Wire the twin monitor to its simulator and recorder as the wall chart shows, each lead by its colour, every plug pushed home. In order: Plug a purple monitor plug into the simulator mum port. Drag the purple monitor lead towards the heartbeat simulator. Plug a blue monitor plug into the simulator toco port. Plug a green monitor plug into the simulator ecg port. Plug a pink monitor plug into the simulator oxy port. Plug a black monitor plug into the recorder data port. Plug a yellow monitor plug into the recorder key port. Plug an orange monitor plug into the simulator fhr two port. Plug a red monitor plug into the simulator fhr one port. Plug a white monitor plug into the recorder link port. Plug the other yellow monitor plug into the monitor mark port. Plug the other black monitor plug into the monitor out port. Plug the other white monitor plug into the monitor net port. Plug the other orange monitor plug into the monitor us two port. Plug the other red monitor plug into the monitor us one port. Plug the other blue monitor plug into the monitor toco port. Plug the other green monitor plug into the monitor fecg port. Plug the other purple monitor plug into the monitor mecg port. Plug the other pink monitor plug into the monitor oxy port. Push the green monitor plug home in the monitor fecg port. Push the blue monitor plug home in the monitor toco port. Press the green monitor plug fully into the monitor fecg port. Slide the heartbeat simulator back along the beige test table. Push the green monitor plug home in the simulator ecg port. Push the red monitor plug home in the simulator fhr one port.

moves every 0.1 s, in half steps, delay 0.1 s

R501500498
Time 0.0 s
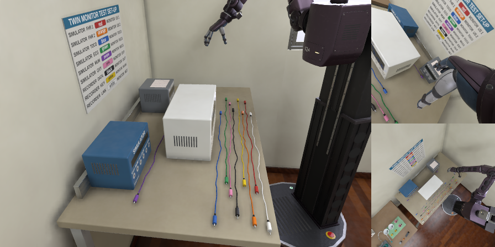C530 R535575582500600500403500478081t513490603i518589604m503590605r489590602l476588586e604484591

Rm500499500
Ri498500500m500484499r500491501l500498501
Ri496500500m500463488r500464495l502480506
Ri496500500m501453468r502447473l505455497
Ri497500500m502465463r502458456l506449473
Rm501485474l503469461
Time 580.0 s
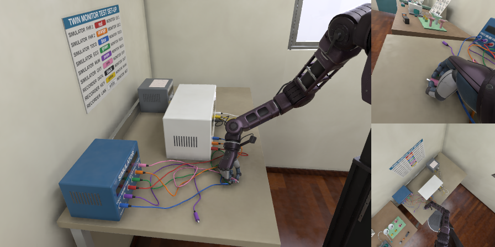C530 R539667427530590469429500430002t515528591i515549592m505536559r491534553l482533548e598596463

Rr500500498l500500498
Rm500500497r500500498l500500498
hold
Rm500500498r500501498l500501498
hold
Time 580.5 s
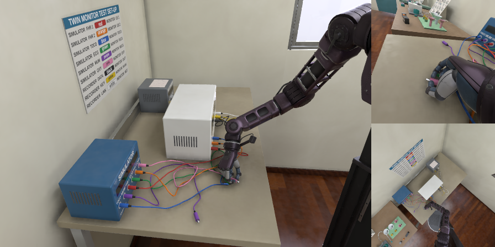C530 R539668427531590469428500430002t515528591i517549592m505536555r491534550l482533545e598596463

Rm500501498r500501498l500501498
hold
hold
Ri500491495r500501499l500501499
hold
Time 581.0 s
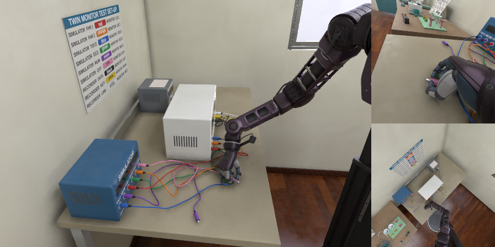C530 R539668427531590469428500430003t515528591i516549592m505537553r491535548l482535543e598596463

hold
hold
hold
hold
hold
hold
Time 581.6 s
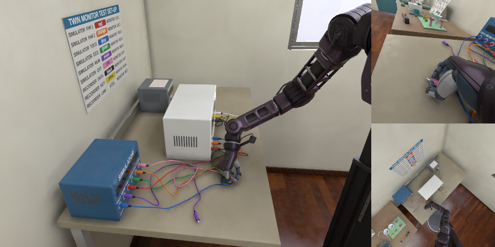C530 R539668427531590469428500430003t515528591i515548592m505537553r492535547l481535543e598596463

R514498498500498500500
R528496498500496500500
R543496494500490500500
R554496489500482500500t500507497i501494497r500501499
R561498487498474499500t500505498i501496498r500501500
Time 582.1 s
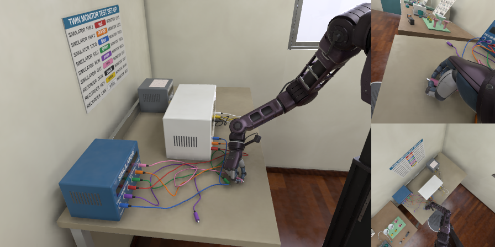C530 R547667426533590471434500425003t515528591i515548592m505537553r492536547l481535543e603595465

R560500488500474497500m500500501r500500501l501499501
R549504490501478498500m500500502l501499502
R536506491500484500500r500499501
R519504494
Ri501495498r500500501
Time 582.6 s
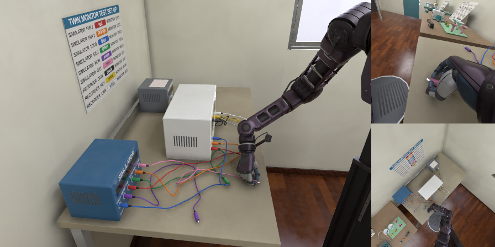C530 R558668425537590477447500415003t515528591i515549592m505537555r492535548l482534544e607594467

Rt501506497i501494497
Rt501507497m500500499r500501499l500500499
Rt501508496i501493496
Rm500500498r500501498l500501499
Rt500504498i500496498m500500499r500500499
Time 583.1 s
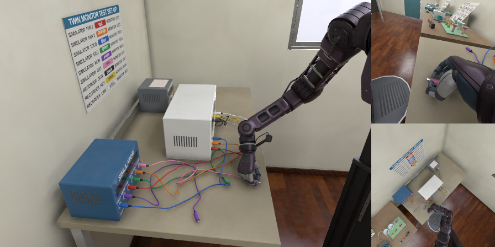C530 R558668425538590477447500415003t515528591i516549592m505537554r492536548l482535543e607594467

Rt500501500i500499500m500500501r500500501l500500501
Rt500498500i500502500
Rt500496500i500504500
Rt499493500i499508500m500500501r500499501
Rt499496500m500499504r500500501l501498502
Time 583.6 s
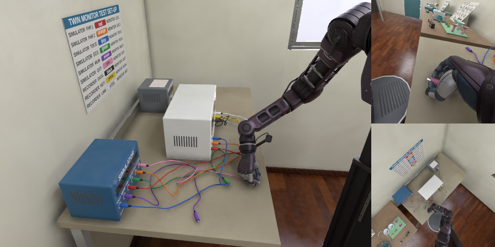C530 R558668425538590477447500415009t515524591i515553592m505537555r492536549l482535544e607594467

Rt500498500m500500505r500498504l500499503
Rm500500505r500499504l500500503
R501494498m500500504r500500503l500500503
R500476497r500500502
R492460501500506500500r500500502
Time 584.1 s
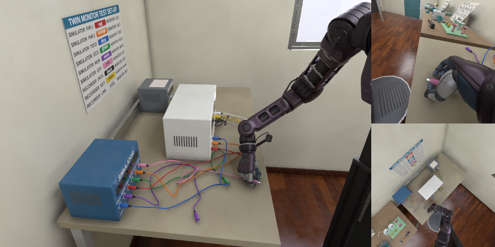C530 R558666425538590477447500415012t515522591i514557592m505537561r492535553l482533549e607593468

R469456510500524500500m500500501l500500501
R447460516500540500500
R432470520500550500500r500499501
R426476521500554500500
R429482521500554500500
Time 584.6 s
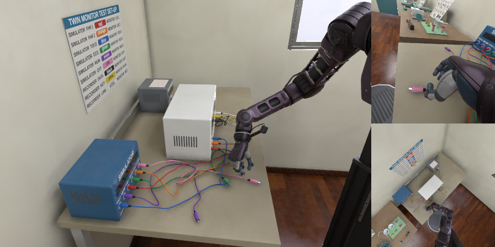C530 R545657429528590466422501438012t515522591i514557592m505537562r492534555l482533550e609591470

R436484518500550500500
R449486513502540501500
R465490507502528501500
R483494503
hold
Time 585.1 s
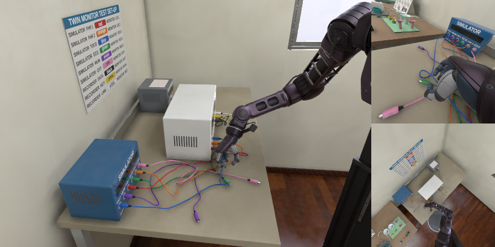C530 R533654432516590459406501465012t515522591i514557592m505537562r492533556l482533550e608592469

hold
R501514488500490500500t500502500i500498500
R501528478500482500500t500503499i501497499
R497540476500478503500t500501499i500499499
R496546478502478501500t500501500
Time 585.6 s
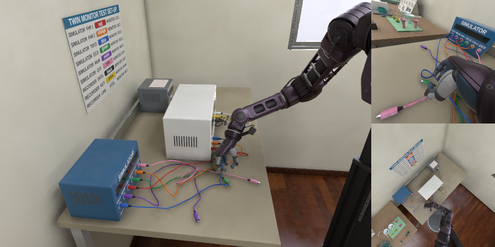C530 R533659429519590461411500455009t515524590i515555591m505537562r492533556l482533550e604594467

R495542487500486500500
R492536497
R492528501
R492522501
R493518500
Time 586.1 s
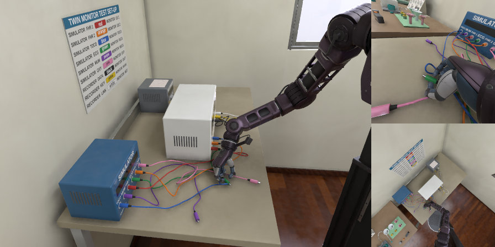C530 R531668428522590462413500450009t515524591i514555591m505537562r492533556l482533550e598598461

R494516498
hold
Ri500500501
hold
Rt499500500r500501500
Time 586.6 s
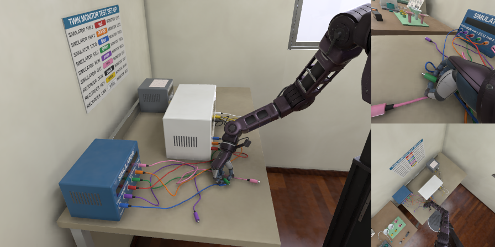C530 R530669428521590462413499450009t515524591i515554591m505537562r492533555l482533550e597598460

R501504498i499500501
Rt499505500i500496501
Ri500495500
Rt500504500i501495500
Ri501494500
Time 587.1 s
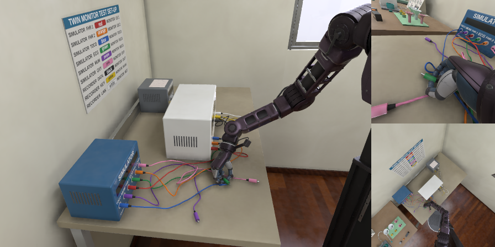C530 R530669428521590462413499450004t515528591i515552592m505537562r492534555l482533550e597598460

hold
Rt500498499i500498499
Rt501508495i502490494m500500498r500500499l501500499
Rt502516491i503483489m500500497r500500497l501500498
Rt502520488i504480486
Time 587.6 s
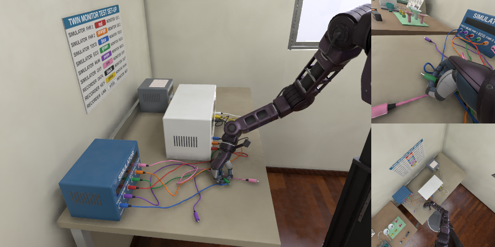C530 R530669428521590462413499450001t515529589i516549591m505537561r492534554l482533549e597598460

Rt502518489i503482487m500500497l500500498
R504492498r500500498l500500498
R505476496t503518490m500500497r500500498
R507460490501498498500i504481488r500500498l500500498
R512450484t502514493i503485492m500500497r500500498
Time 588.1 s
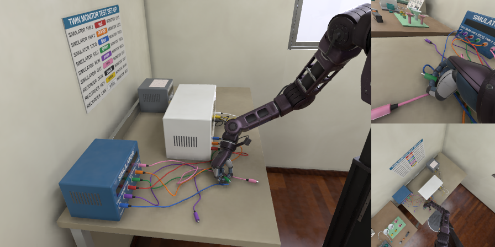C530 R531665427522590462414500450000t515530589i516548591m505537557r492534551l482533546e599597463

R522458472500496500500t502515492i503484491r500500498l500501498
R533476460500494500500t502517490i504482488m500500498r500500498
R541490453500494500500t503519489i505481486m500501498r499501498l500501498
R542496451501494498500
R537496455501494498500t503516490i504483488l500501499
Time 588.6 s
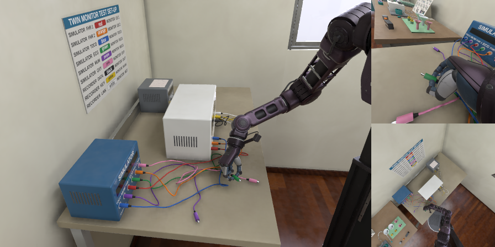C530 R539659418524590464416501446001t514530590i515548592m505538553r491535548l482535543e606595465

R527496465498494499500t502514492i503485490r500501499
R518498478t502513493i503486491m500500499
Rt501508497i502490495r500501499
R502500497t501508496
hold
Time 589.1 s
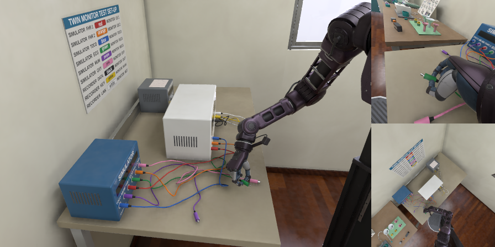C530 R543658414525590464417501444002t514529590i517548592m505538552r491536547l482535543e608596465

hold
R500500497
R501500496
R512500486500498500500
R527500475
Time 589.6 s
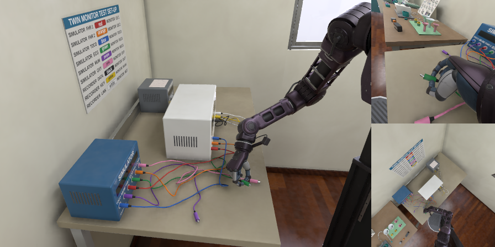C530 R544659413525590464418501443002t514529590i517548592m505538552r491536547l482535543e609596465

R541500463502496501500
R550502454e539508483
R555502451500496500500e542508478
R556502452t503509496
R555500451500496500500
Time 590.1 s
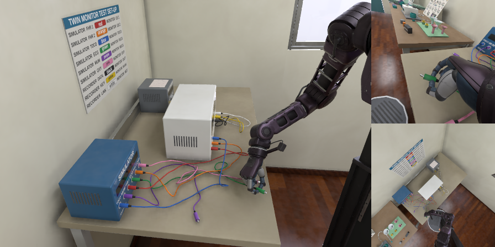C530 R557659402526590465419501441002t514529590i517548592m505538552r491536547l482535543e618597460

R555502451500494500500
R555502451
R555502451500496500500
R555502451500496500500
R553502449500496500500
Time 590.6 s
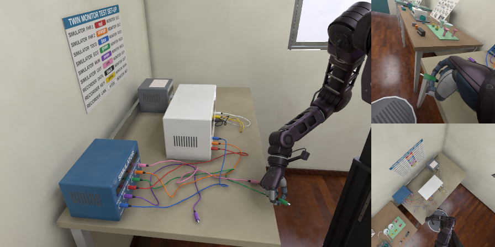C530 R571659390527590466422500438002t515529590i517548592m505538552r491536547l482535543e629598454

R552502451500496500500
R548502456500496500500e538500468
R540502465500496500500
R530500472e514498490
R513500485
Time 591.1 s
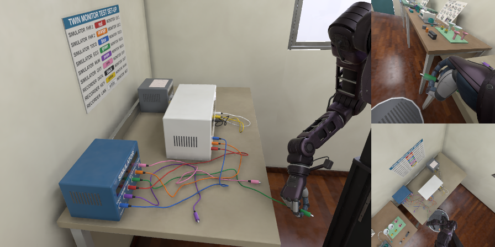C530 R583660380528590467424500435002t515529590i517548592m505538552r491536547l482535543e637598448

hold
R500500497
hold
hold
hold
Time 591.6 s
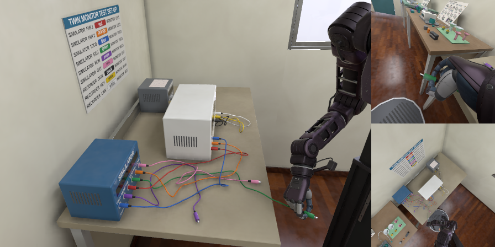C530 R583660380528590467424500435002t515529590i517548592m505538552r491536547l482535543e637598448

hold
hold
R512502486500496500500
R526502474500490500500e496500502
R534502465498488499500e491502506
R534502465498488499500e494502501
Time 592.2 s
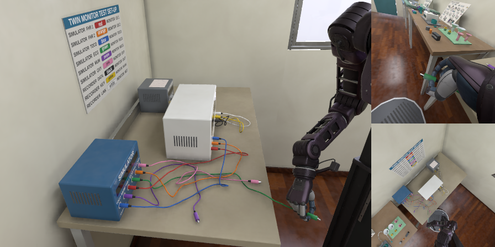C530 R587660377529590468427500432002t515529590i517548592m505538552r491536547l482535543e636598448

R530502468500488500500e500504493
R527502472500490500500
R516502482
hold
hold
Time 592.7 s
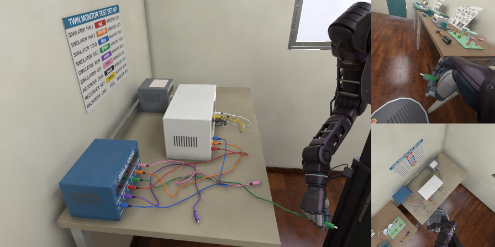C530 R594660371532590470432500427002t515529590i517548592m505538552r491536547l482535543e637599447

hold
R499484502e497496510
R499466502500502500500t503510495e499492519
R499454502500504500500e508488516
R497450500501506498500
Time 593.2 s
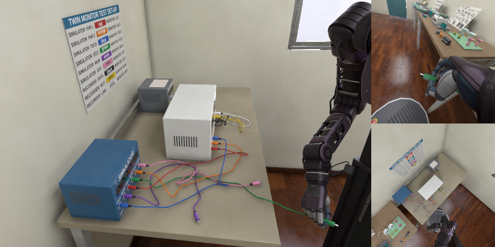C530 R593656371532590469431500428002t516529590i517548592m505538552r491536547l482535543e637597449

R496446502501506498500
R496446502500506500500
R499446502500504500500
R497448500500504500500e509492509
R497456500500504500500e497494515
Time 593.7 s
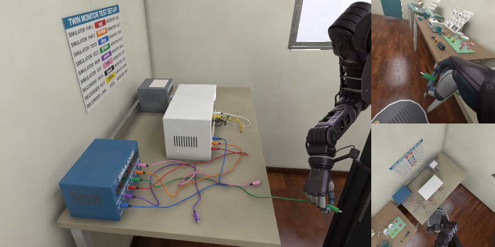C530 R593642372531590468428500431002t517529590i517548592m505538552r491536547l482535543e642594450

R497468500500504500500e496496512
R498482499e499498504
hold
hold
R500500497
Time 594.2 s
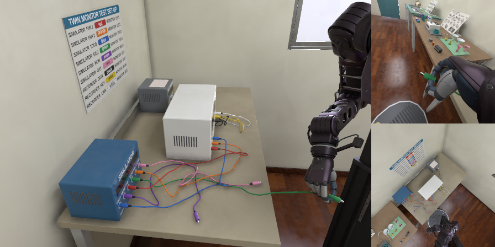C530 R593636373530590467426500433002t517529590i517548592m505538552r491536547l482535543e642594451

hold
hold
hold
hold
hold
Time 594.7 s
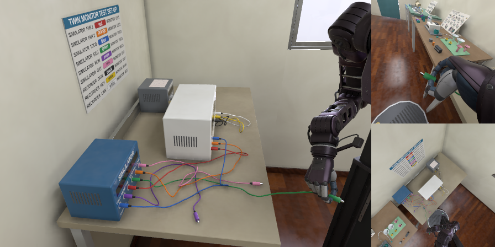C530 R593636373530590467426500432002t517529590i517548592m505538552r491536547l482535543e642594451

R500496497
R500484497t501509496i500490494e500484500
R500468497e500466500
R500460497e498456499
R500464497e497460500
R498476499e497474500
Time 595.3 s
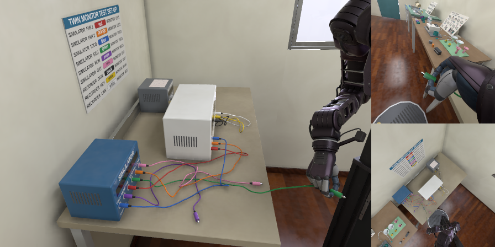C530 R593629373530590467426500432002t517529590i515548592m505538552r491536547l482535543e642586451

Re500490500
hold
hold
hold
hold
R492504514502510497500
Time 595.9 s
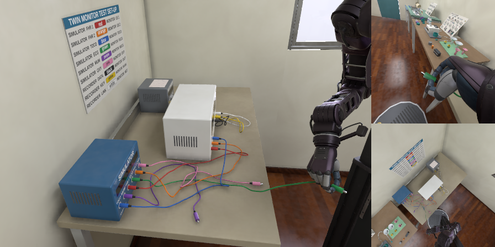C530 R593627373530590467426500432002t517529590i515548592m505538552r491536547l482535543e642585451

R485508536506522492500
R477512560508536489500
R473514576508544486500
R471516585509550484500t500510496i502489494e530468516
R472516591508554486500t500512494i503488492e526466519
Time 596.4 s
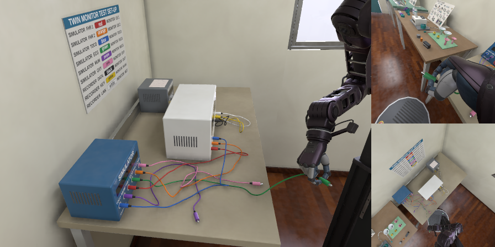C530 R587630387529589464411510455002t517529590i515548592m505538552r491536547l482535543e648579454

R476514593506556487500t500514493i503486491e532464510
R480512594505558489500t501516492i503484489e531462512
R486510596506558492500t502518491i504483488e531458515
R491510596503558495500t502519489i504481486e534458507
R492508597502558497500e538464488
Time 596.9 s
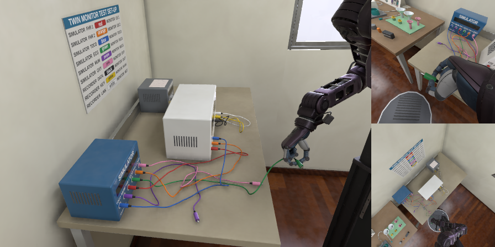C530 R582633411518588456402521503001t516530590i516548592m505538552r491536547l482535543e655569458

R493506600505558496500e539476473
R490506603507558493500
R486506610508558489500
R482506612508556486500
R479508615507554483500
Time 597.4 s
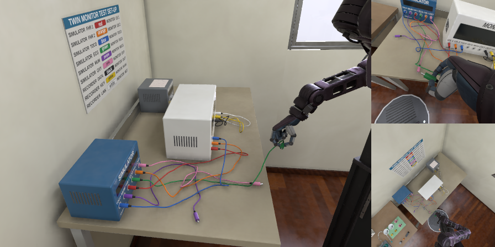C530 R578634438500589455418526551001t515530589i515548592m505538552r491536547l482535543e661567453

R473508614506556485500
R469510610505558489500
R465512601503558495500
R463514594500558500500
R457518585497558505500e449546496
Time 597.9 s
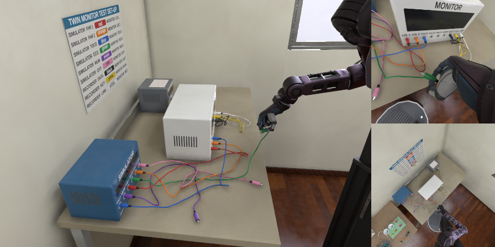C530 R571637467487591460455531584001t515530589i515548592m505538552r491536547l482535543e652577453

R450524577496558509500e441546497
R436532573493556510500e428540512
R422538565487554511500e411542515
R409546553485548511500e395546509
R403552539486540510500
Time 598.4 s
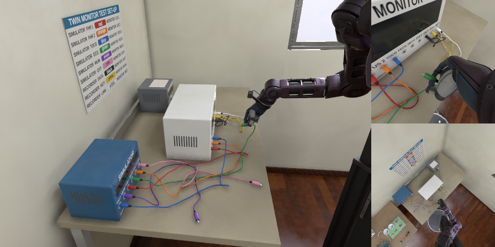C530 R554645486461585464497537593001t515530589i515548592m505538552r491536547l482535543e632588455

R414554525490526507500
R432552516495514504500
R454544506
R469532502500502500500
R483518500
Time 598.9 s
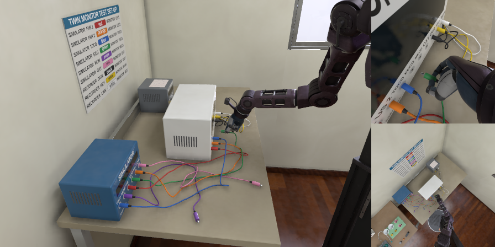C530 R536657492452580466510544589001t515530590i515548592m505538552r491536547l482535543e612593454

Rt502517490i504482487
Rt501512494i503486491
Rt501508496i502490494r500501499
R500498497
R492496497501500498500
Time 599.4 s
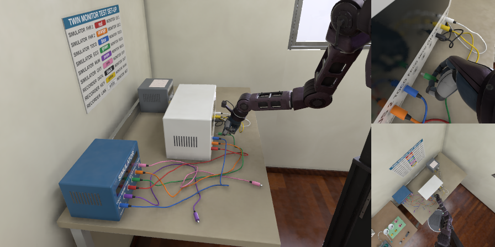C530 R535659492451580466510544589002t515529590i516548592m505538552r491536546l482535543e611593454

R486496500502502497500
R484496498
R486498500
R490500500
R490498500
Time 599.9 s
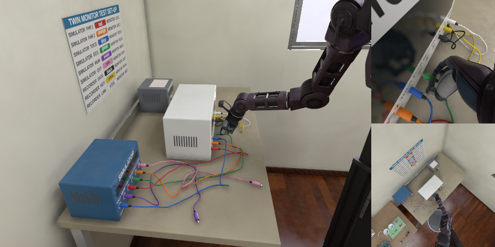C530 R532659492452581467512543589002t515529590i516548592m505538552r492537546l482535543e607593454

R491498499
R491496499
R490496497t502511496i502488493r500500501
R490496497t502513494i502486491
R490498497t503515493i504485490
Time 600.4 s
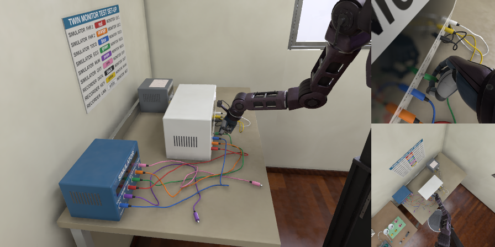C530 R531658493452581467512543589002t514529590i515548592m505538552r492537547l482535543e606593454

Rt504517491i504483488
Rt504518490i504482487
Rt505519489i505481486
R492498497
R498498496
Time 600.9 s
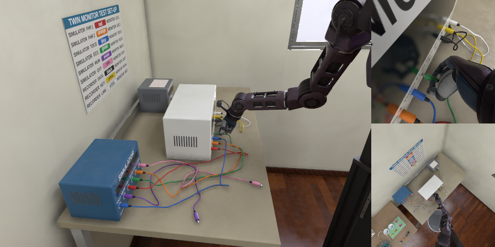C530 R530658493452582467512543589001t513530589i515548592m505538552r492537547l482535543e606593455

R505498496
R512500496
R518500496t503517490i504483488
R518500496t502513494i503487492r500500499
R515498496t501508496i502491495
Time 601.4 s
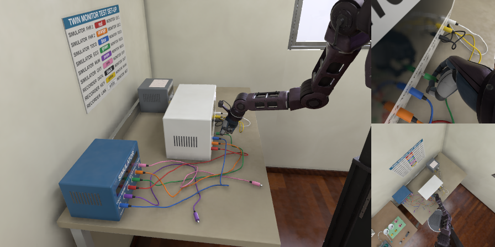C530 R533658492452581467512543589001t515529590i515548592m505538552r492537547l482535543e609593454

hold
R502500497
hold
hold
R494500498499508504500
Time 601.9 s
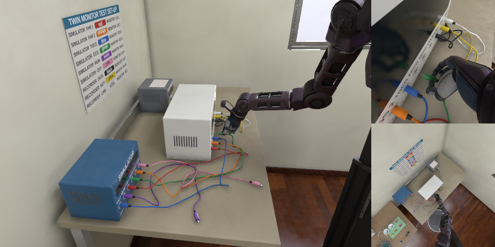C530 R534659492452581467512543589002t515529590i516548592m505538552r492537547l482535543e610593454

R487500501500514507500
R484500501500512507500
R486500500
R488500499
R490498500
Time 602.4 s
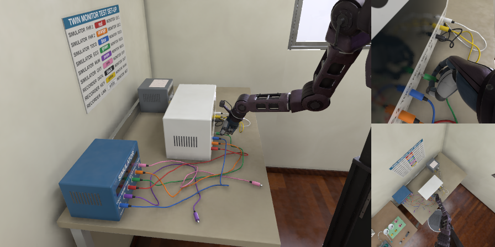C530 R531659493447579470516544588002t515529590i516548592m505538552r492537547l482535543e608595452

R491498499
R491496499
R492496497t502510496i501489494
R490496497t503512494i502487492
Rt503514493i502486491
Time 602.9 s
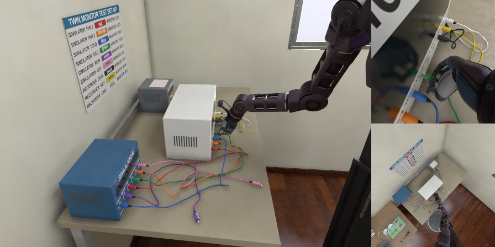C530 R530659493447579470517544588002t514529590i516548592m505538552r492537546l482535543e606594452

Rt503516492i503484490
Rt504518490i504483488
Rt504519489i504481486
hold
R492496497
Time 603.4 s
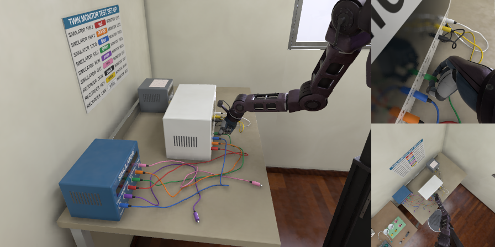C530 R530659493447579470516544588001t514529589i515548592m505538552r492537547l482535543e606594452

R491496499i504481487
R488496499
R487496498497500500500
R487496498484500501500
R488498499472500505500
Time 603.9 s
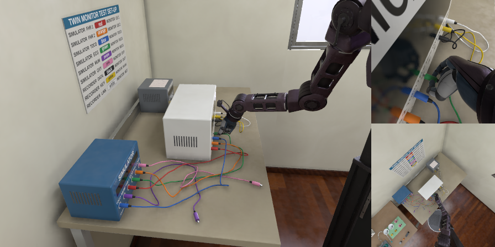C530 R529658493447579469517546587001t514530589i515548592m505538552r492537546l482535543e605594453

R487498501464498506500
R487498498461498507500
R486496500463500508500
R486494500468500507500
R483494500492500501500
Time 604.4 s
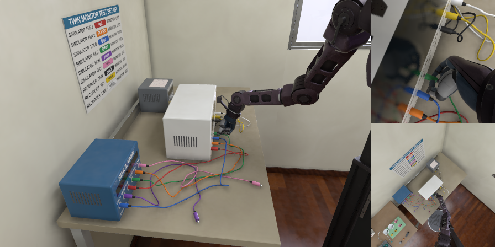C530 R529658492443562446514572568001t513530589i515548592m505538552r492537546l482535543e599590460

R481494499518500498500
R481494496535498495500
R483496496541498495500e515510486
R484496498541500495500
R484496498537500497500
